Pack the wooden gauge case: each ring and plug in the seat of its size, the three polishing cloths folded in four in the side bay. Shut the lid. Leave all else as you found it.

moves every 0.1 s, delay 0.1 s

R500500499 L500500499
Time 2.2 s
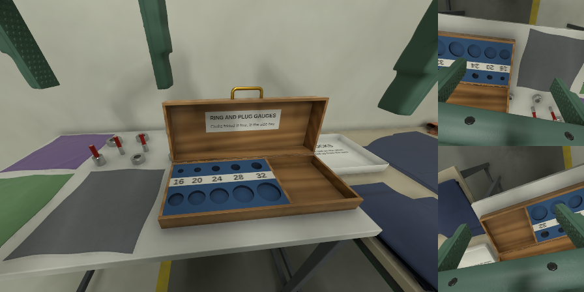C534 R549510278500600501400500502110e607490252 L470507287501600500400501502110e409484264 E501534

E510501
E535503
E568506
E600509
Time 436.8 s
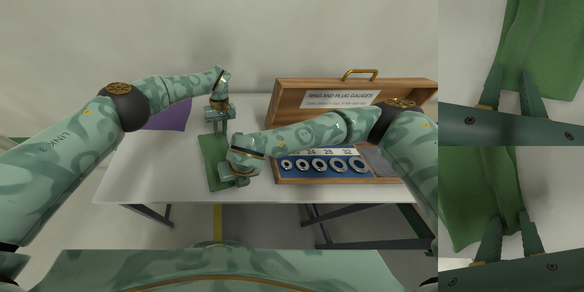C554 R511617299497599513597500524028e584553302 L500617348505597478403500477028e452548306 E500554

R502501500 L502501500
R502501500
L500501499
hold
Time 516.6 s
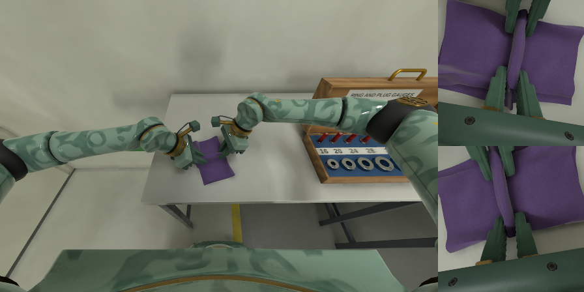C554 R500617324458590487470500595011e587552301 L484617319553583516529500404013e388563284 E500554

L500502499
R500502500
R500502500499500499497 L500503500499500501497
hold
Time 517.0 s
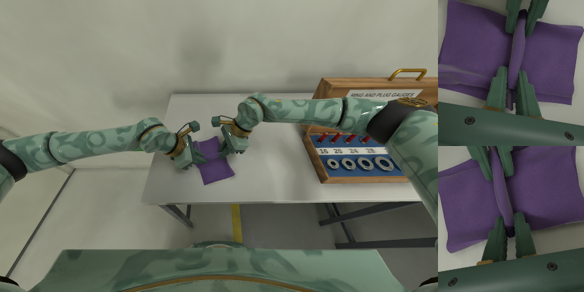C554 R500617324458590487470500595008e587552301 L484617319552584516529500404011e388563284 E500554

R500502500500500500497 L499502500500499500497
L499502500500499500500
R501503499
L500503499
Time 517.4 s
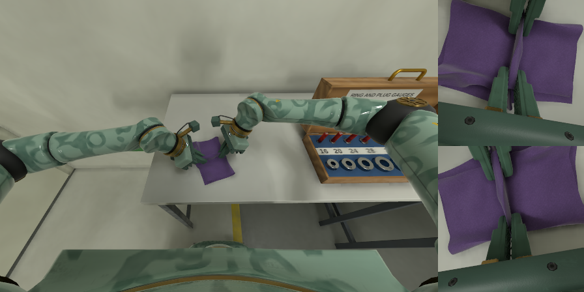C554 R500617324458590487470500595004e587552301 L484617319553583517530500405010e388563284 E500554

hold
R501502500
hold
L499502499
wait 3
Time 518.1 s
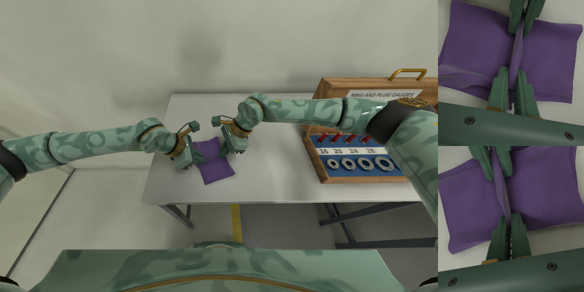C554 R500617324458590487470500595004e587552301 L484617319553583517530500405010e388563284 E500554

R500498500500500499507 L500497500
R500492500 L500492500
R500484500 L500484500
R501478499 L500478499
R500475499 L500475499500501501500
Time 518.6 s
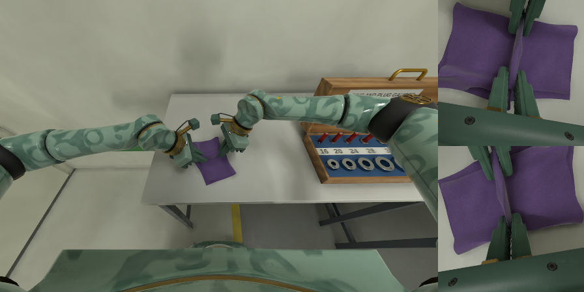C554 R500612323458590487470500595004e587549301 L484612318552584517530500405009e388560285 E500554

R500474499500501500500 L500474500501502501500
R500474500501502500500 L500474501
R500473499501502501500 L500474501501502500500
R501474499501502501500 L501474500501502500500
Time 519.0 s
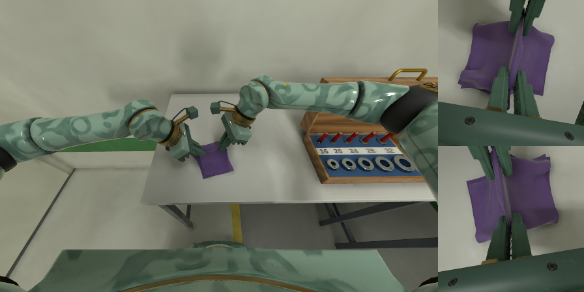C554 R500602323458590489472499596004e589543301 L484601318552584516528501404009e387554286 E500554

R502474499502502500500 L502474501501502500500
R506477499502502500500 L507477500502503501500
R512479498502503500500 L512479499502503501500
R518484497502503501500 L518484499502503500500
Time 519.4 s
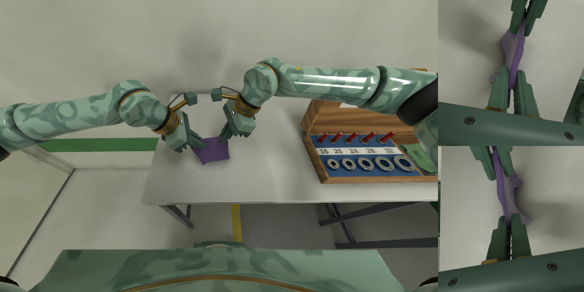C554 R502591323457590493475496597004e593537300 L486591319552584516524504403009e389549290 E500554

R523488497502503501500 L522489499502503500500
R525492497502503500500 L524493498503503500500
R525494497502503500500 L525494498503503500500
R525495496502503500500 L525495498503503500500
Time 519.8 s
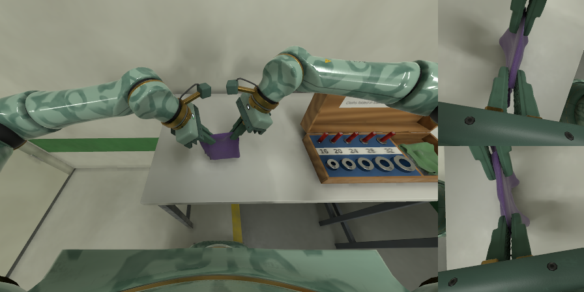C554 R511586322456590498480493598004e603535294 L495586318553583517520507402009e397548295 E500554

R525495496502502500500 L525495498502503500500
R525494497502502500500 L525495498502503500500
R525494497502503500500 L525494499503503500500
R525495497503503500500 L525494498503503500500
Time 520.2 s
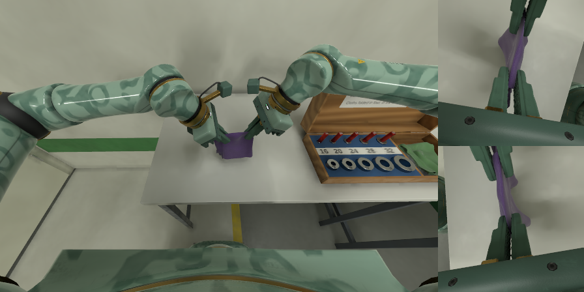C554 R522584320456590503484489598004e612534286 L506584318553583517516511402009e407547301 E500554

R525495497503503500500 L525495498503503500500
R525494497502503500500 L525495498503503500500
R525494497502503500500 L525495498503503500500
R525494497502503500500 L525495498503503500500
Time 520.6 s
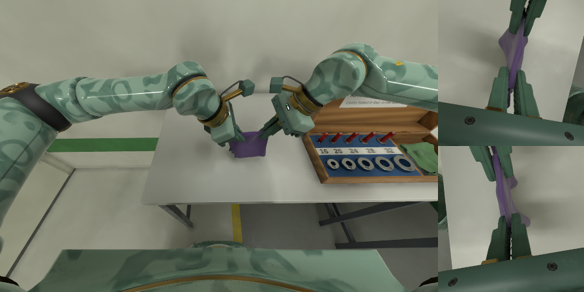C554 R533582319455589508489485598004e621534277 L517582317554582518511515402009e417545305 E500554

R525495496502503500500 L525495498502503500500
R525495496503503500500 L524494498502503500500
R525494497503503500500 L524494498503503500500
R525494497502503500500 L525494498503503500500
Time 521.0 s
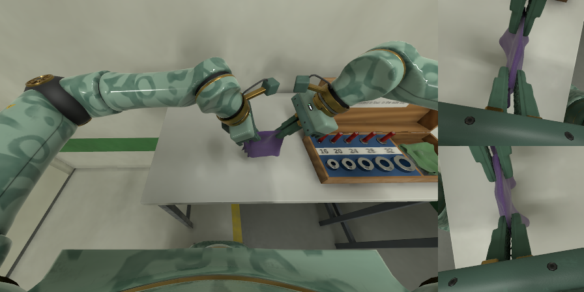C554 R544580318456589514493481598004e627534267 L527580317554582519507518402009e427543307 E500554

R525495497502503500500 L525495498503503500500
R525495497502503500500 L524495498503503500500
R523494497502502500500 L523494498502503500500
R520495497502502500500 L520495499502502500500
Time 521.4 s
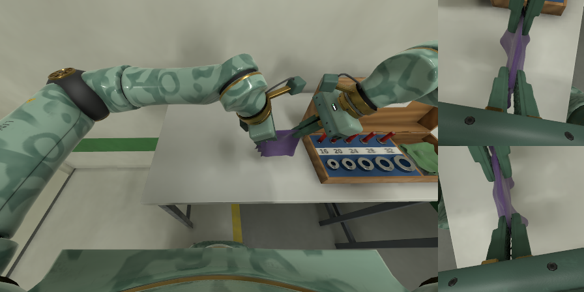C554 R554578317456588518497478598004e632534257 L538578316554582519502522402009e438541308 E500554

R517496498502502500500 L517496499502502500500
R513497498 L513497499
R508498499501501500500 L509498499501501500500
R504499499
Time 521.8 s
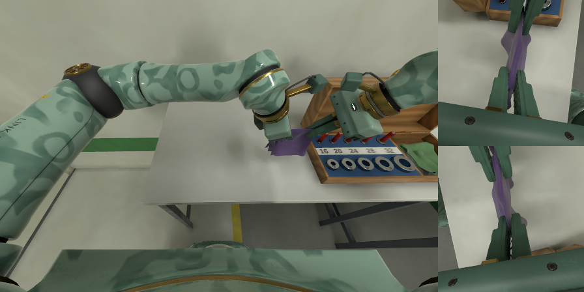C554 R561576316456587521499476597004e634535251 L545577316555582519500524403009e444540308 E500554

hold
hold
L500499499
hold
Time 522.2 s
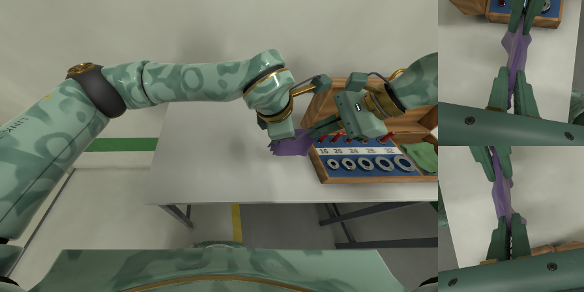C554 R562576316456587522500476597004e634535251 L545577316555581520499524403009e444540308 E500554

hold
hold
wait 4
B500499500
B500495500
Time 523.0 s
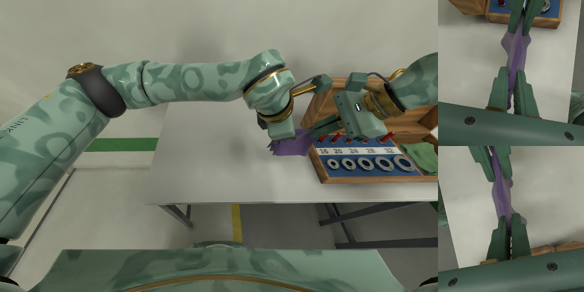C554 R562576316456587522500476597004e634535251 L546576316555581520499524403009e444540308 E500554

B500489500
B500484500
B500478501
B500473501
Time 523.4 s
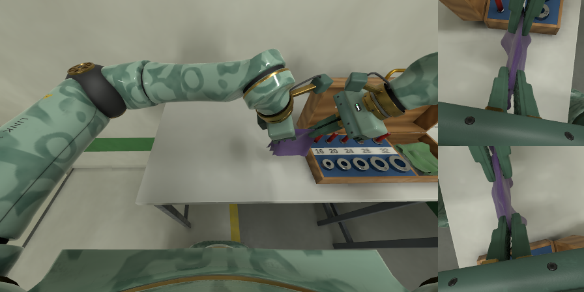C554 R562576316456587522500476597004e634535251 L546576316555581520499524403009e444540308 E500554

B500469501
B501464501
B501459501
B500456501
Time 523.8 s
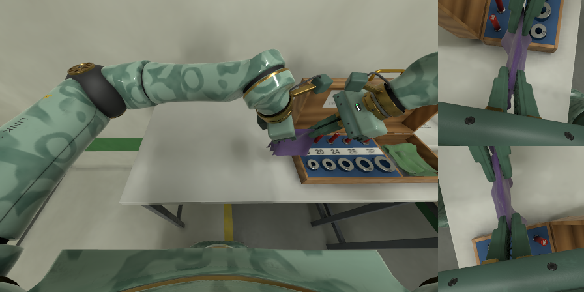C554 R562576316457587522500476597004e634535250 L546576316555581520499524403009e444540307 E500554

B500453501
B500450501
B500448501
B501446501
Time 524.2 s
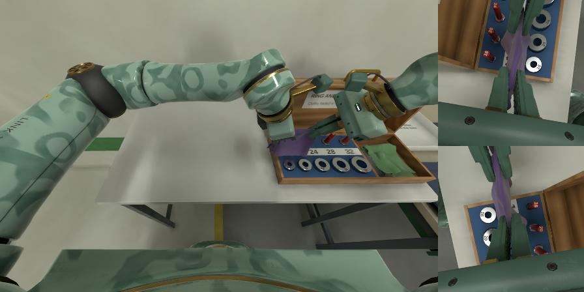C554 R562576316456587522500476597004e634535251 L546577316555581520499524403009e444540308 E500554

B501444501
B500444501
B500445501
B501446501
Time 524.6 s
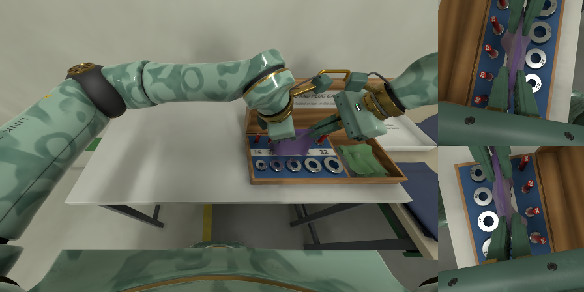C554 R562576316456587522500476597004e634535251 L546577316555581520499524403009e444540308 E500554

B501446502
B500448502
B500450501
B500453501
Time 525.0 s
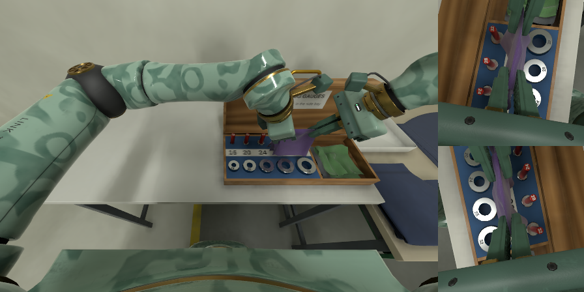C554 R561576316456587522500476597004e634535251 L545577316555581520499524403009e443540308 E500554

R499499500 B500456501
B501459501
B501463501
B500468500
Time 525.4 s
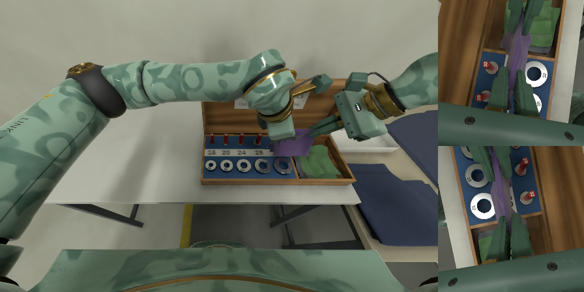C554 R562576316456587522500476597004e633535250 L545577316554582520499524403009e443540307 E500554

B500472500
B500478501
B500483501
B500488500
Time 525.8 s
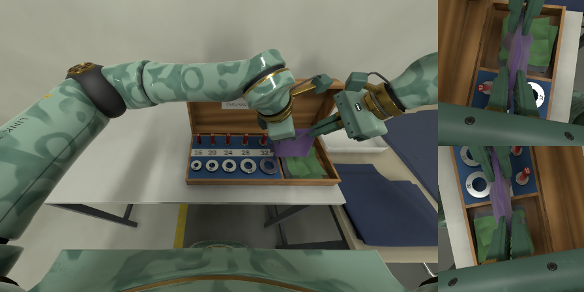C554 R562576316456587522500476597004e634535251 L545577316555581520499524403009e443540307 E500554

hold
hold
hold
hold
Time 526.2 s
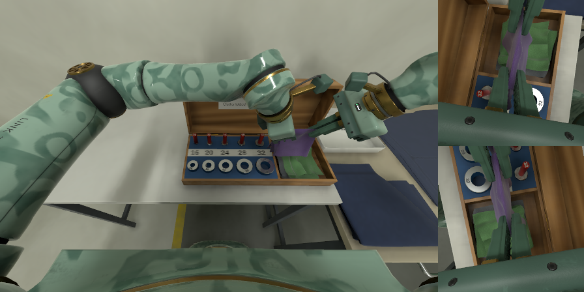C554 R562576316456587522500476597004e634535251 L546576316555581520499524403009e444540308 E500554

hold
hold
hold
hold
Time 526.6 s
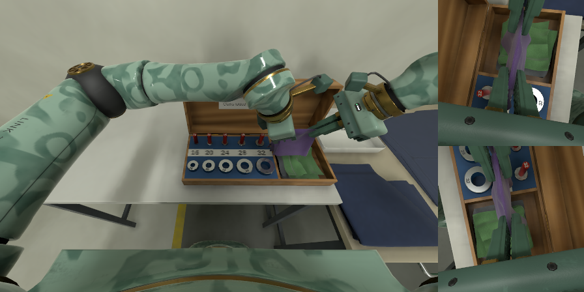C554 R562576316456587522500476597004e634535251 L546576316555581520499524403009e444540308 E500554

hold
hold
hold
R503500501500500501500 L502499501501500500500
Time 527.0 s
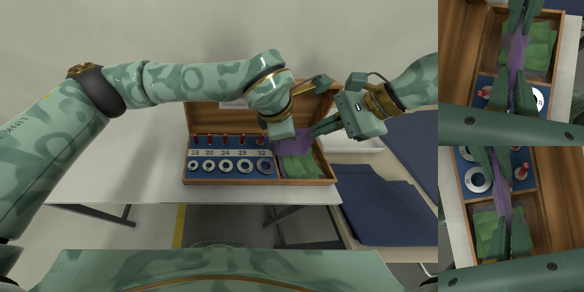C554 R562576316456587522500476597004e634535251 L546577316555581520499524403009e444540308 E500554

R506501503501501502500 L505498503
R509502505502501501500 L508499505502500500500
R511501506503500500500 L511500507503500500500
R513500508503500500500 L512500508504500500500
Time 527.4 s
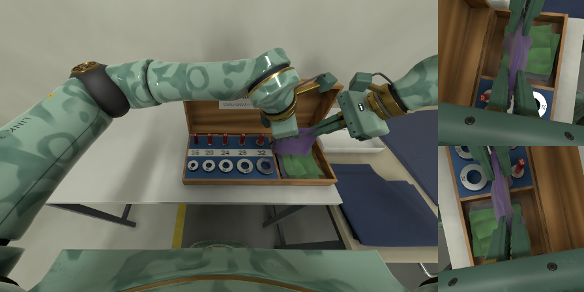C554 R565577318455586524501473596004e635535248 L549576318555581522499527404009e447539307 E500554

R513500508503500500500 L513500508504500499500
R513501508504500500500 L513500508503499499500
R513501508504500499500 L513500507503499500500
R514500509504500499500 L513500507504500500500
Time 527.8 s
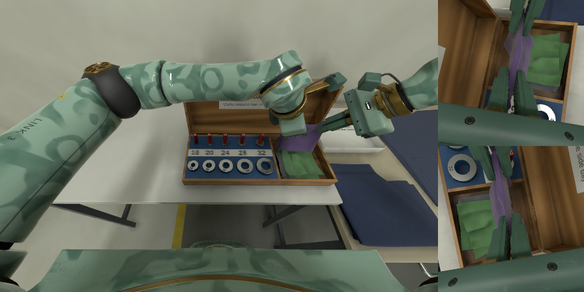C554 R571577322455585528500469595004e635535246 L555577322555580526500531405009e453539306 E500554

R513500509503500500500 L513500508504500499500
R513500508503500500500 L513500509504500499500
R512501508504500499500 L512501509504500500500
R510502510505500500500 L510503510504500500500
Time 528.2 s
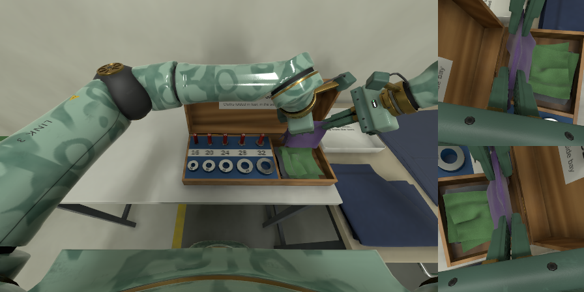C554 R577578325456584532500464593004e635536244 L560577325555578530500537407009e458539305 E500554

R507504512505500500500 L506504511504499500500
R503506514504500500500 L503506512505500499500
R500508513504500500500 L500507513505500499500
R499509512505500500500 L499508513504500500500
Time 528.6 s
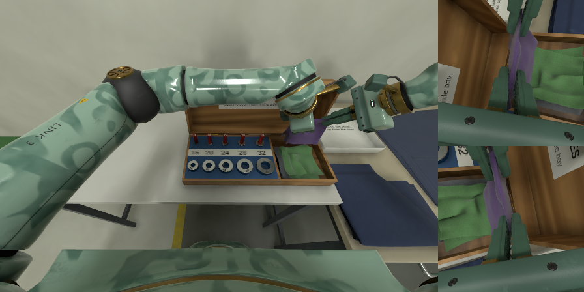C554 R578580331455581537500458591004e635536246 L562580331555575535500542409009e460541304 E500554

R500509511505500500500 L500509511504500500500
R500511507503500500500 L500512507503500500500
R500513502502501500500 L499514503502500500500
R500512496 L499512496
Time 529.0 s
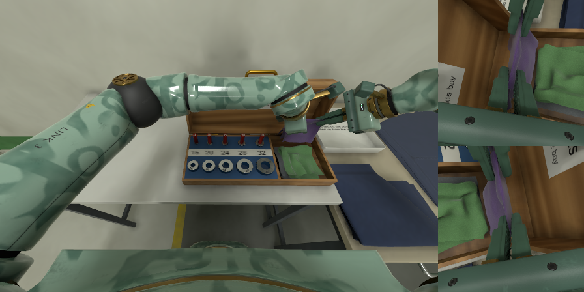C554 R578585334455579541500454589004e635538247 L562585334555574539500546411009e460544304 E500554

R500510490500500500500 L500509489
R500508486 L500508486499500500500
R500508485499500500500 L500508486
R500508486498500500500 L499508486499500500500
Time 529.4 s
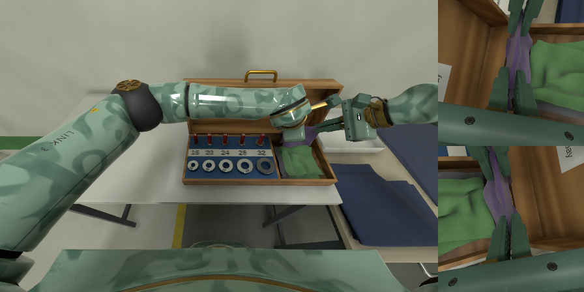C554 R578589330455579541500454589004e636538243 L562589330555574538500546411009e460546304 E500554

R500509487 L499509486
R499510487 L500510487498500500500
R500510487499500500500 L500510487
R500509487498500500500 L500509487
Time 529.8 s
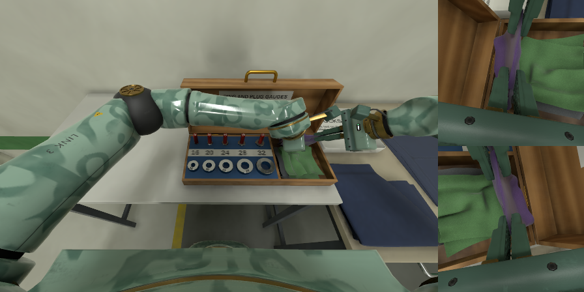C554 R578594324455580540500456590004e636538239 L562593324555575537500544410009e460548304 E500554

R500509487 L499510487499500500500
R500510488 L500510487
R500510487499500500500 L500510488499500500500
R500509487 L500509487499500500500
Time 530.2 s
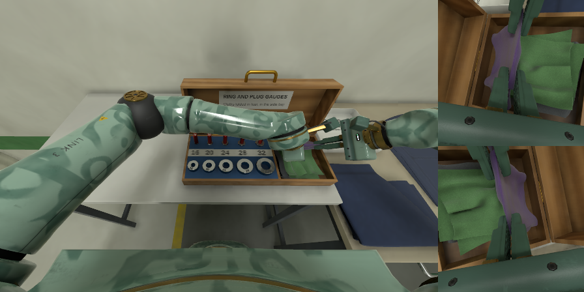C554 R578598319455581538500457590004e636538236 L562598319555575536500543410009e460551303 E500554

R500509487498500500500 L499509487498500500500
R500509488 L499509487
R499509488498500500500 L500509488498500500500
R500508489 L500508490
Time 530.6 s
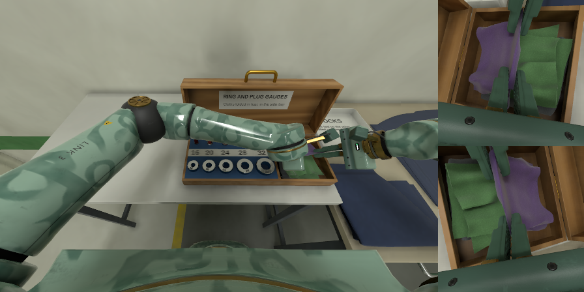C554 R578602314455582536500459591004e637538233 L562602314555576534500541409009e460553302 E500554

R500506491499500500500 L499507491499500500500
R500504494499499500500 L499505493499500500500
R500503495 L500503495
R500502497499500500500
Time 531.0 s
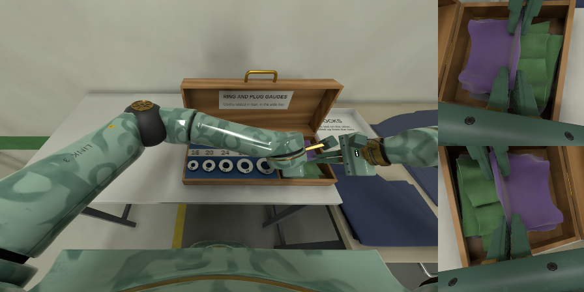C554 R579604311455582535499461592004e637538232 L562604311555577533500539408009e461555302 E500554

hold
hold
hold
R500499500501500500510 L500499499500500500497
R500499499501500500508 L500499499500500500503
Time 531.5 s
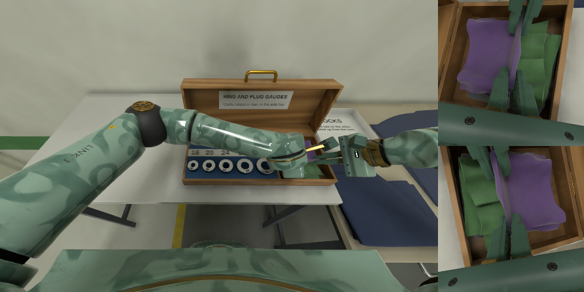C554 R579605311455582535500461592005e637538232 L562604311555577533500539408009e461555302 E500554

R500500498 L500499498
R500500497500500500506 L500500497500500500508
R500499497 L500500497
R500499497500501500511 L500499497500500500505
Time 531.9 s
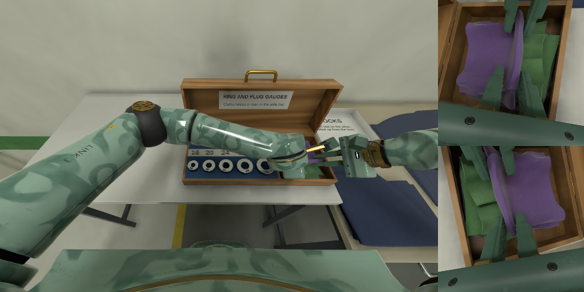C554 R579605310455582535500460592014e637537231 L562604310555577533500539408020e461555302 E500554

R500499498 L500499498
R500499498500500500503 L500499498500500500503
R501499498
hold
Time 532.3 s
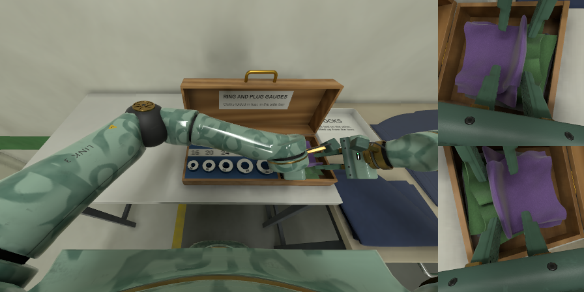C554 R579605309455582535500461592028e637537230 L562604309555577533500539408028e461555302 E500554

hold
hold
R499500498499500499500 L501500497499500500500
R499500495497499499500 L501499495498501500500
R499499492496499500500 L500499493496501500500
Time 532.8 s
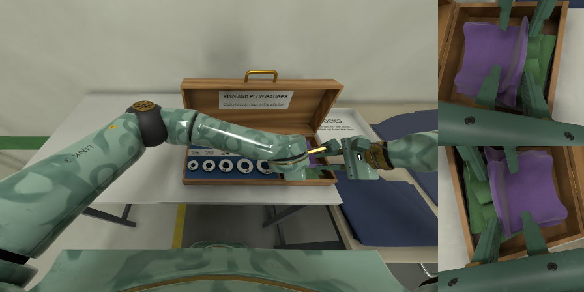C554 R579605309456583534500462592028e637537230 L563604308555577532500538408028e461555302 E500554

R500498491495500500500 L499499491495500500500
R500498490495500500500 L500499490495500500500
R500498490494500500500 L500498489494500500500
R500497490493500500500 L500496490493500500500
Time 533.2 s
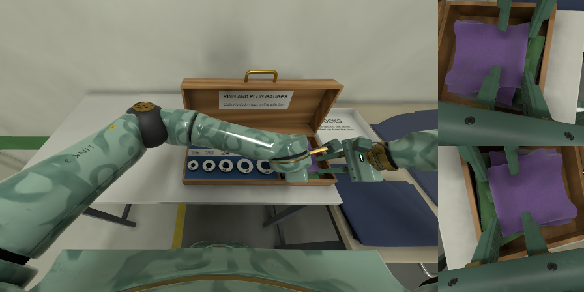C554 R579604305456585528499468595028e637537229 L563604305555579526500532405028e461555302 E500554

R499495491493500500500 L499494491493500500500
R499492494494500500500 L499492495494500501500
R500490498495500500500 L500491498496500501500
R500489501496500500500 L501489500497500500500
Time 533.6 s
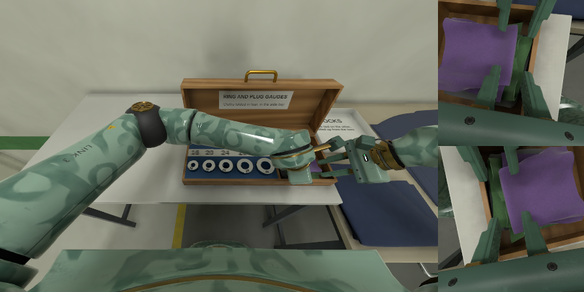C554 R579602302456587520500477597028e637536229 L563601302555582519500523403028e461554302 E500554

R500490503497500500500 L500490502497500500500
R499490504498500500500 L499490504497500500500
R499490505498500500500 L499490506
R500491506 L500491507499500500500
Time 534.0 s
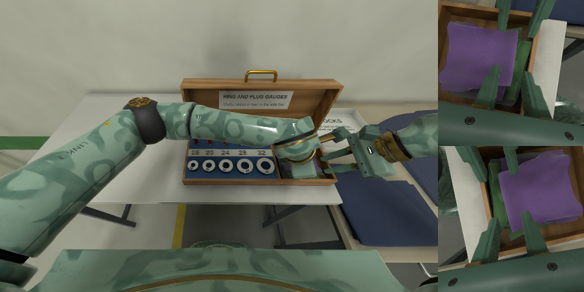C554 R579597303456588517500481598028e637536232 L563597303555582515500519402028e461552303 E500554

R500492507499500500500 L500492507499500500500
R500492507499500500500 L500492507
R499492507 L500492508499500500500
R499492507499500500500 L500492507498500500500
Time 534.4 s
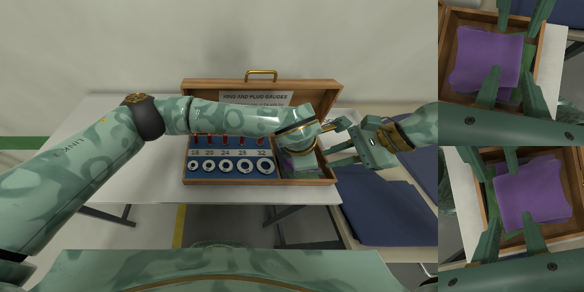C554 R579594306456588515500483599028e637537235 L563593306555582514500517402028e460550303 E500554

R500492507 L500492506
R500492507499500500500 L499492507
R500492506498500500500 L499492507499500500500
R499493506 L500493506
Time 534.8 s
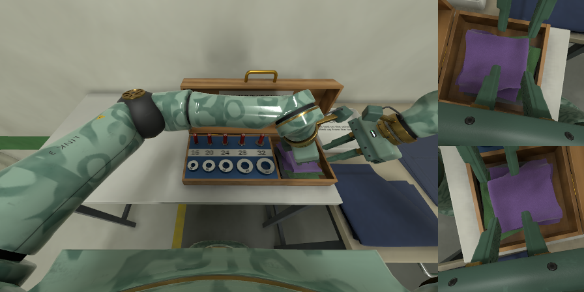C554 R579591309455589514500485599028e636537238 L562590309555583513499516401028e460549303 E500554

R500495505 L500494505
R500496504 L500496503
R500497502 L500497502
hold
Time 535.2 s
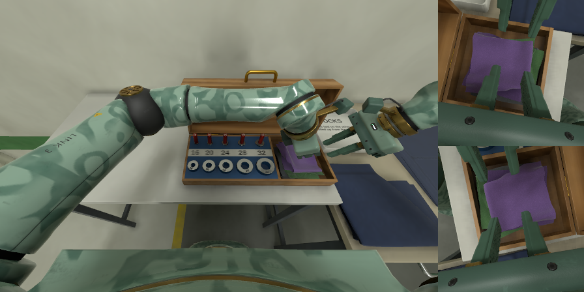C554 R579589311455589513500486599028e636537240 L563588311555583512500515401028e460548304 E500554

hold
hold
B496500500
B485500500
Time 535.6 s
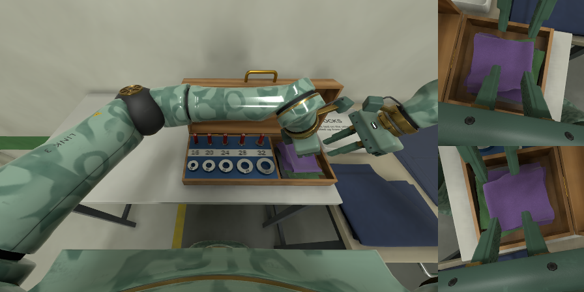C554 R579589311455589513500486599028e636537240 L563588311555583512499514401028e460547303 E500554

B469500500
L500498495500500500500 B456500501
B448500501
B447500500
